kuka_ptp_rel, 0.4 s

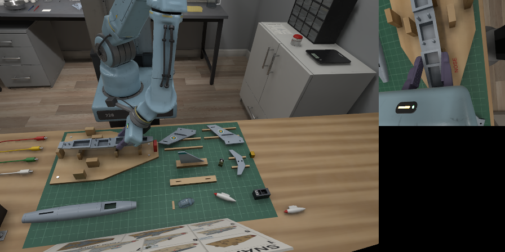R joints -40 36 -16 140 -61 42 -26, 357 19 64, -1 -66 -75, -100 1 0, 37. Torso joints 525. Base. Camera 853 137 583, -70 14 -70, 14 99 6

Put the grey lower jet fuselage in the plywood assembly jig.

PTP_REL {A1 -0.60, A2 1.27, A3 -0.57, A4 0.23, A5 -1.21, A6 -1.55, A7 2.38}
GRIP(0.0)
